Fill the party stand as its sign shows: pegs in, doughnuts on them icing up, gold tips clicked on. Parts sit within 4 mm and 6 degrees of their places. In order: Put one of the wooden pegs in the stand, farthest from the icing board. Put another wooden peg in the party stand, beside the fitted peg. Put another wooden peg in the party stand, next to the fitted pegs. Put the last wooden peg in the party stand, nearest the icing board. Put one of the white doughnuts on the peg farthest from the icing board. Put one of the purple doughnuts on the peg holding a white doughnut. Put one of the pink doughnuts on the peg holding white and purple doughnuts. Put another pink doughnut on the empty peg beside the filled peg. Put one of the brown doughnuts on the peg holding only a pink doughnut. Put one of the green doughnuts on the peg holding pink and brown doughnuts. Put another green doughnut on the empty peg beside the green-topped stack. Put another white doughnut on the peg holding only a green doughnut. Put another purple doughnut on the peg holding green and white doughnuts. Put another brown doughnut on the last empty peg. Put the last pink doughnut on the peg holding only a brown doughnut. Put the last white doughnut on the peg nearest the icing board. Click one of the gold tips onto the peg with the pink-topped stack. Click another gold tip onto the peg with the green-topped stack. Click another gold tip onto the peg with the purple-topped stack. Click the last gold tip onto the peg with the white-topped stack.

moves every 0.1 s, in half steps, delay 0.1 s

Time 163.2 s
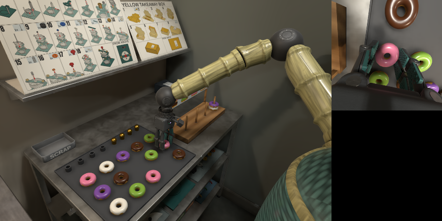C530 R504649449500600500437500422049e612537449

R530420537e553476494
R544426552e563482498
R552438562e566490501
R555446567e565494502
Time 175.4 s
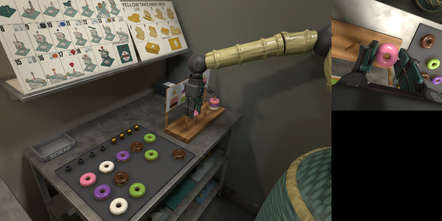C530 R538624475500600500437500423049e649534448

R552500592502498501500e536524508
R552500592e533524509
R552498592e526524509
R552500589e520522510
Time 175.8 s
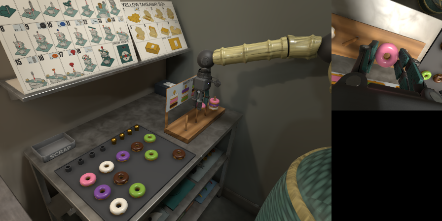C530 R552624499499600500437499422049e659541451

R548500584e516520509
R544500576e511518508
R531500557e505514506
R520498537e502510504
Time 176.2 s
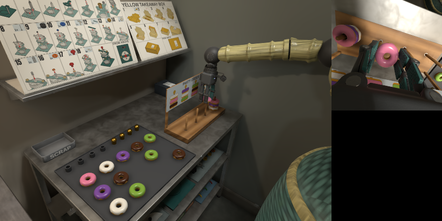C530 R562624515499600499437499422049e662545453

R508498516
hold
R498498499501500498500
hold
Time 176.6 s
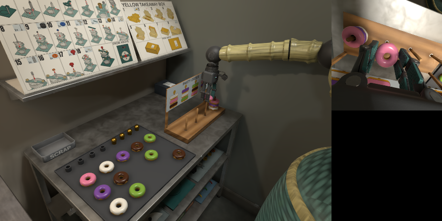C530 R563624517500600500437500422049e662546453

R498500499
R500512497
R500526497
R500536497
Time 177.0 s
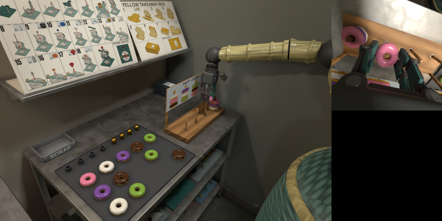C530 R563626517500600500437500422049e662546453

R501544498
R500554500e501526513
R498564499
R500566500
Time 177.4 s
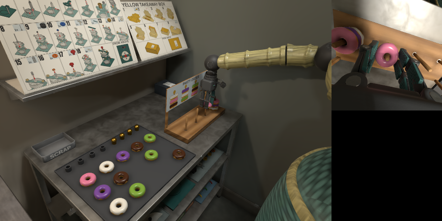C530 R563637517500600500437500422049e662550455

R500558500
R500542497
R500526497
R500512497
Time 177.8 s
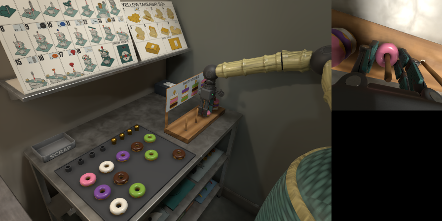C530 R563648517500600500437500422049e660554457

R498504499
Re506508502
hold
hold
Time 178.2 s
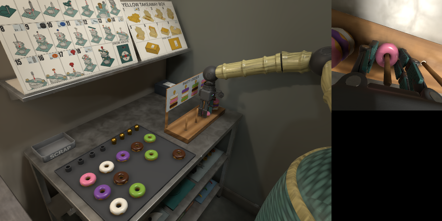C530 R563649517500600500437500422049e660555458

R500500500500500500525
hold
hold
hold
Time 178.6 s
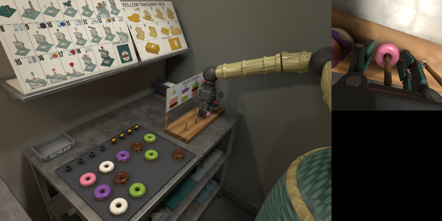C530 R563650517500600500437500422074e660555458

R498494499
R498474499
R500450500
R501426498
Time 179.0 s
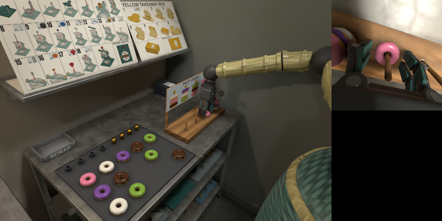C530 R563646517500600500437500422074e661554457

R498414496e509470484
R488422482e506472485
R480440463e502470484
R468462435e496470485
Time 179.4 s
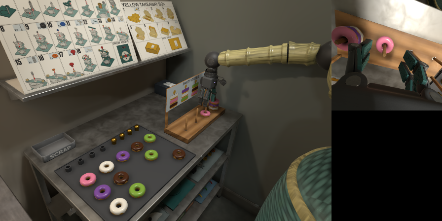C530 R561628513500600500437500422074e662546453

R457476415e491470486
R452490406e487472488
R451496403e481474489
R451500403e477476491
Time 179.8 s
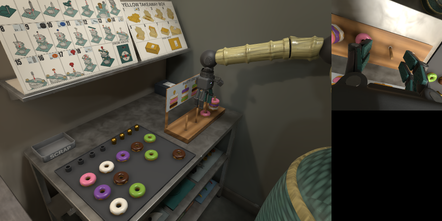C530 R552625496500600501437500422074e660541451

R451500403e474476491
R451500403e470476491
R453500405e465476490
R451502403e461476489
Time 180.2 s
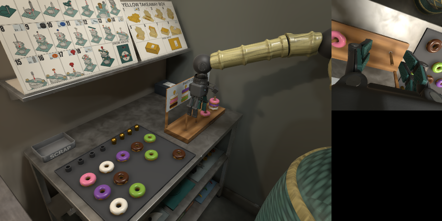C530 R541625475500600501437501422074e655535448

R451504403e457478491
R453518407e450482494
R455532411e445486495
R455544416497502500500e440494498
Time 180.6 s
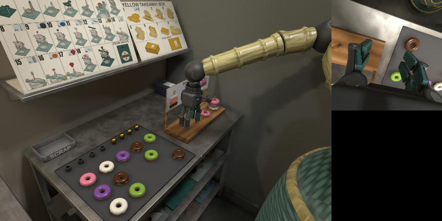C530 R529629452500600501437501422074e641529446

R458552421e438500500
R466560431e440506504
R474564444e445512505
R485552467e461514506
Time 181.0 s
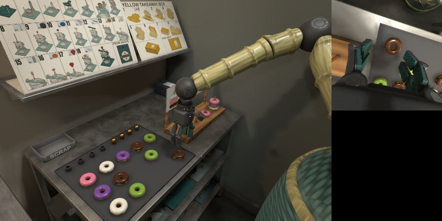C530 R522640438500600500437500422074e631529446

R492536487e478512506
R498518496e492508504
Re499504502
hold
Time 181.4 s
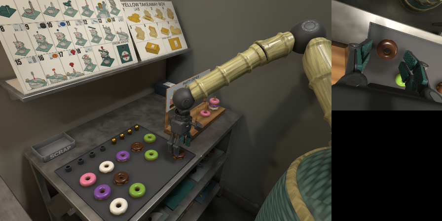C530 R520647435500600500437500422074e625531447

hold
R500520500
R498538499
R498540499e486518509
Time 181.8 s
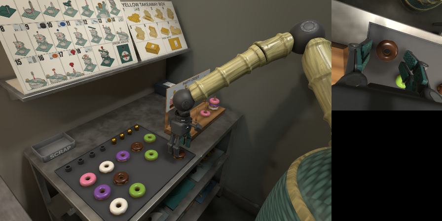C530 R520650435500600500437500422074e624531447

R500530500e489516509
R501516498e494508505
hold
hold
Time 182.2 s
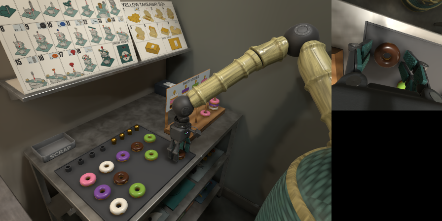C530 R520655435500600500437500422074e621534449

R500500500
R500500500500500500474
hold
hold
hold
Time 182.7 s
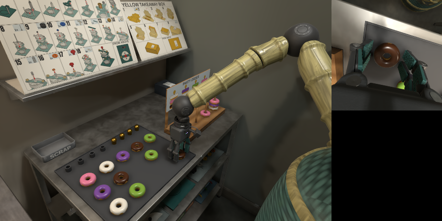C530 R520655434500600500437500422063e621534449

hold
hold
R500498500
R500484500
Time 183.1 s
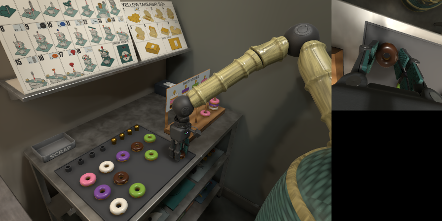C530 R520655434500600500437500422049e622534449

R500462503
R505436511e533480489
R512420524e547480489
R523418544e557482492
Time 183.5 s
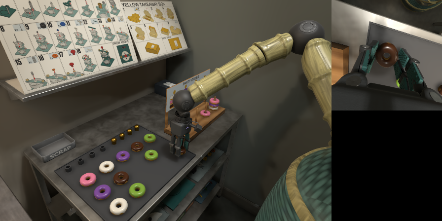C530 R521645436500600500437500422049e628530446

R530428561e562490496
R536438573e563500498
R539448580e560506502
R543458585e554510504
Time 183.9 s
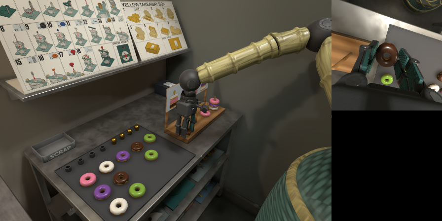C530 R528629450500600499437499422049e642530446

R543470590e550514506
R545486592e543520509
R547498593e539524511
R545500592e535524510
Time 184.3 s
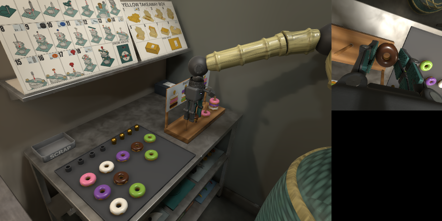C530 R537624468500600499437499422049e651533447

R545500592e530524509
R544500593e527524510
R546502594503498500500e523524509
R547502593e520524510
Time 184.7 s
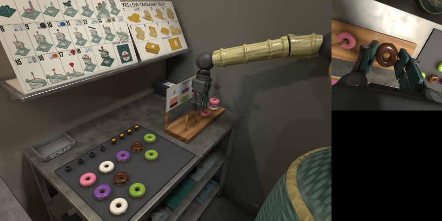C530 R548624488500600499437499423049e658538450

R546500590e516522509
R543500585e510520510
R537500576e506518509
R526498556
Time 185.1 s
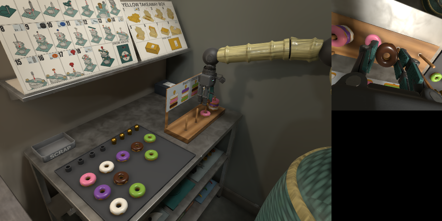C530 R559624508500600499437499422049e662544452

R516498536
R506498516
R500500503
hold
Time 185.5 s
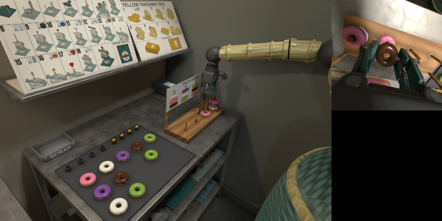C530 R563624517500600499437499422049e662546453

hold
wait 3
R497498498
hold
hold
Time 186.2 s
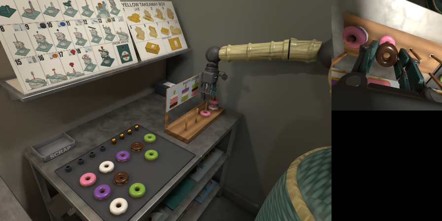C530 R563624517500600500437500422049e662545453

hold
R500514497
R501530496
R500542497
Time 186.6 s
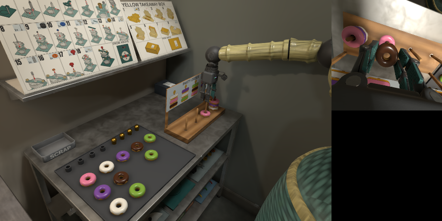C530 R563625517500600500437500422049e662546453

R498548499e500522510
R498558499e501528513
R501562498e499526512
R500548500
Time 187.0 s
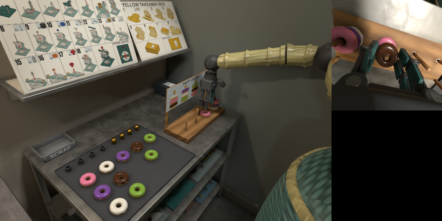C530 R563638517500600500437500422049e661551456

R501530498
R500512497
hold
hold
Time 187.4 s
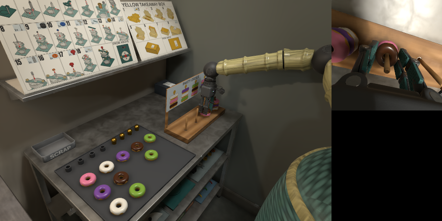C530 R563644517500600500437500422049e661553456

R500500500500500500525
hold
hold
R498500499
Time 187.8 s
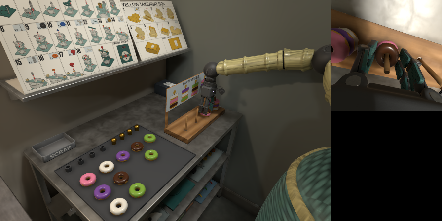C530 R563644517500600500437500422063e661553456

R498496499
R498476499
R498452499
R496432495e505478489
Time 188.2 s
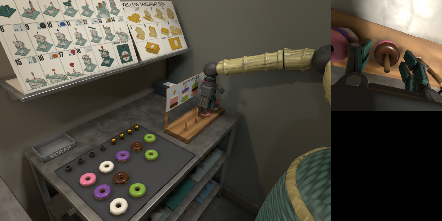C530 R563642517500600500437500422074e661552456

R491428489e503478490
R475440470
R456458444
R442476426e475472490
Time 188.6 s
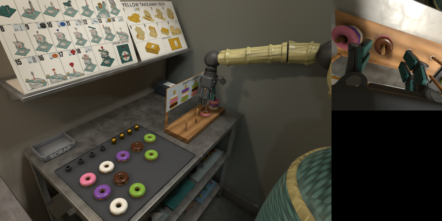C530 R560628513500600500437500422074e661546453

R435488416e470478493
R435496416e465478494
R436500414e460476494
R436500414e457478494
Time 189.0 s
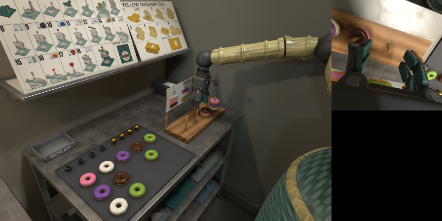C530 R545625494500600501437501422074e652539451

R433500415e453478493
R435500416e450480491
R435500416e448480490
R435498416e445480490
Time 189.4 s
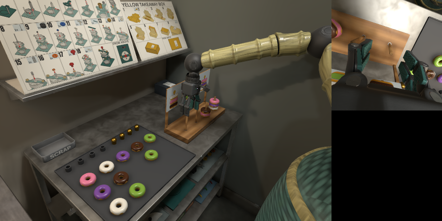C530 R530625475500600501437501422074e641534449

R433498415e439480488
R431504418e435484488
R427510427e427490489
R419520452e417504495
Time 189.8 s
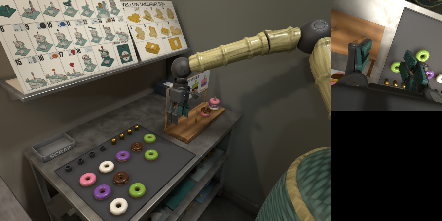C530 R517625459500600501437501422074e630530447

R414532480e411520500
R416546511499502502500e414534507
R422554533e420546512
R432560540e429552513
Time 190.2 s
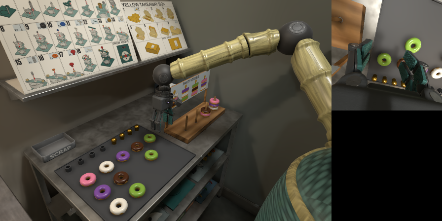C530 R499632454500600500437500422074e611534446

R445560535e442550512
R465550524
R485536514
R498518506
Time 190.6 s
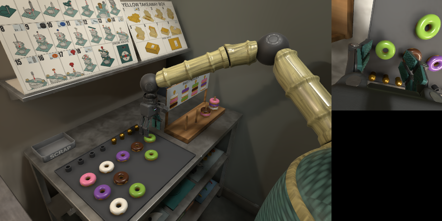C530 R486644461500600499437500423074e598544449

R500504503
hold
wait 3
R502500501
hold
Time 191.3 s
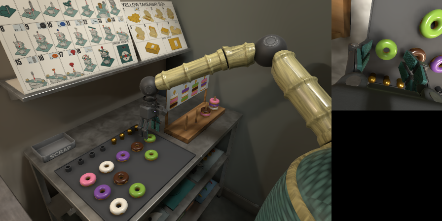C530 R486647462500600500437500423074e597545449

hold
hold
R500518500
R502536501
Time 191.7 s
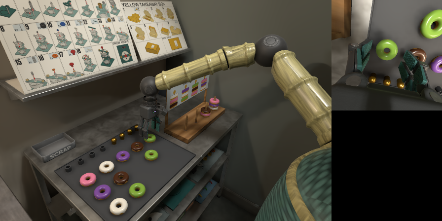C530 R486647462499600500437500423074e597545449

R502540501e494520508
R501530498e494520508
R501516498
R498504499
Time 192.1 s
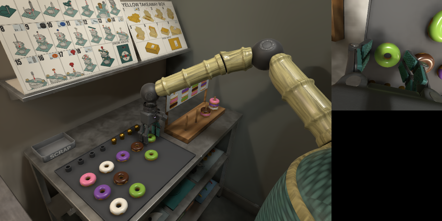C530 R487655462500600500437500422074e596549451

hold
hold
R500500500500500500474
hold
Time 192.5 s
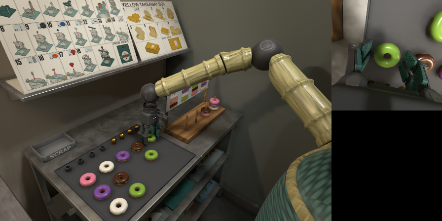C530 R486655462500600500437500422074e596549451

hold
hold
R500496500
R500482500
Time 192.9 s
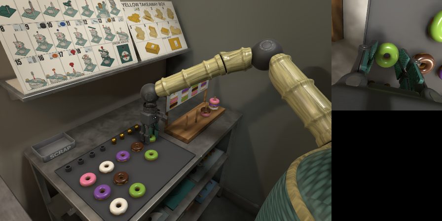C530 R486655462500600500437500422050e596549451

R501462498
R513436492e526466491
R531420485e543456492
R552420476e560448489
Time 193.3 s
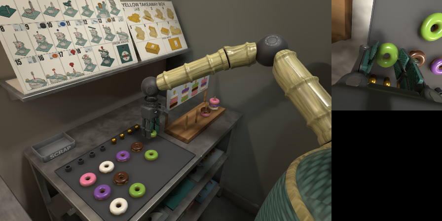C530 R489642460499600500437500422049e601542449

R568428470e573448488
R579436473e583454491
R585446485e589464493
R588460511e590480498
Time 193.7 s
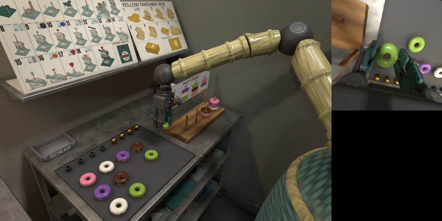C530 R506628455499600501437500423049e620531446

R587472540e588494504
R579484564e577508509
R572496579e567518513
R565500584e558522515
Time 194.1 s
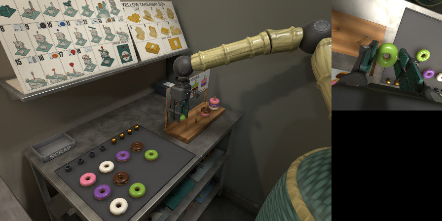C530 R522624465499600500437499423049e634531447

R565500584e553522511
R565502584e550522509
R564500583e547522509
R564500586e543522509
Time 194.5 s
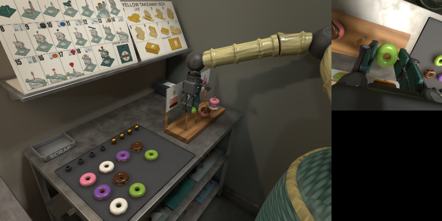C530 R539624486499600500437499423049e650537450

R565500584501498498500e541522508
R564500583e538522505
R561500583e534522505
R560500578e528520505
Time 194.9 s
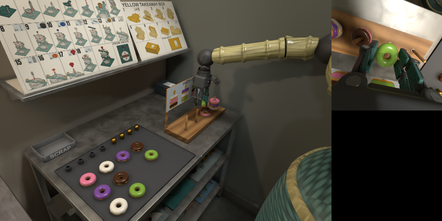C530 R553624505500600500437499422049e658543452

R553498570e524516505
R540498551
R524500532
R509500514
